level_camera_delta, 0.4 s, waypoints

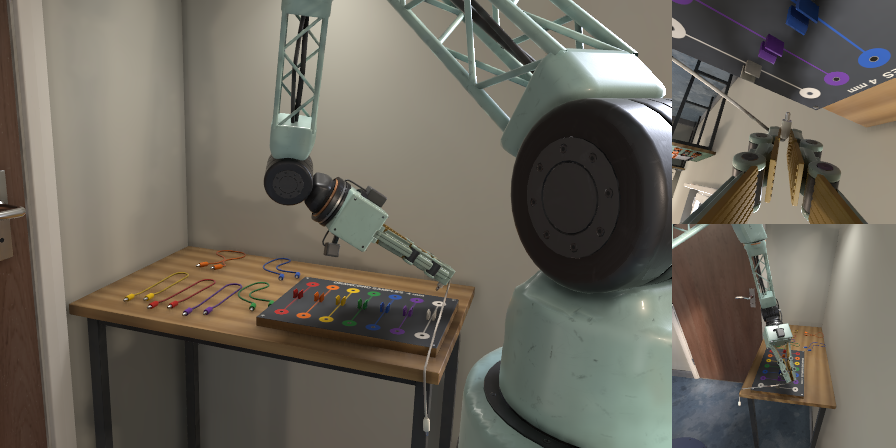R 207 389 1157, 83 54 13, -16 2 99, 10. Base. Camera 1284, 1 25 97, 100 -3 0

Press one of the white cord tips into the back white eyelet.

R509520529503497495496 B500500500
